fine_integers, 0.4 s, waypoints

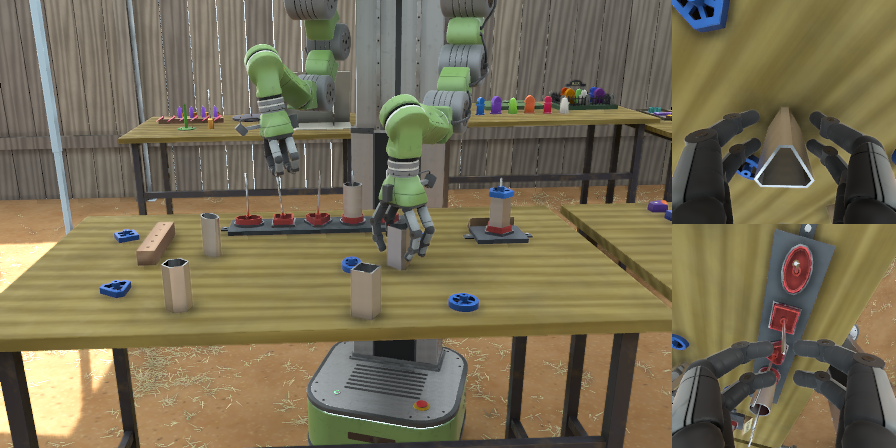R 375 -170 125, 3 17 -99, -82 -57 -12, 18, tips 18 -18 130, 18 17 130, -18 17 130, -18 -17 130. L 548 143 38, 0 0 -100, 54 84 0, 56, tips 18 36 147, 18 -36 146, -18 -36 146, -18 36 146. Base. Camera 1731 385 478, -91 -29 -31, -30 95 -2
37549,-17016,12455,-26450,13727,812,1845,1828,-1753,13001,1842,1692,13017,-1842,1735,13008,-1842,-1671,13008,54761,14328,3791,8863,30114,-51,5568,1833,3600,14693,1842,-3568,14633,-1842,-3565,14626,-1842,3580,14637,0,0,0

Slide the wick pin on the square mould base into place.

37814,-16017,5481,-26449,13733,795,1783,1828,-1718,13106,1842,1706,13029,-1842,1743,13017,-1842,-1700,13020,54759,14325,3797,8864,30114,-55,5562,1828,3598,14698,1842,-3542,14615,-1842,-3594,14607,-1842,3602,14626,-4,0,0
